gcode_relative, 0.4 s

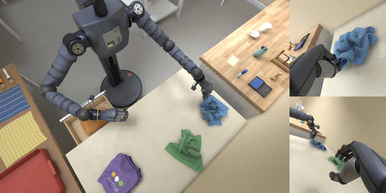R 525 -235 1002, 32 57 -75, 54 54 64, 44, tips 15 17 124, 21 76 125, 4 77 126, -12 77 121, -27 79 109. L 752 339 882, 13 6 -99, -91 -39 -15, 0, tips 14 -48 123, 22 -53 126, 3 -44 123, -13 -47 122, -28 -49 110. Base. Camera 780 -291 1839, -29 26 -92, 63 77 2

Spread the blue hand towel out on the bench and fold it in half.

T2 G91 G1 X1.6 Y-7.5 Z68.6 A0.9 B-3.0 C-5.0 S0.0
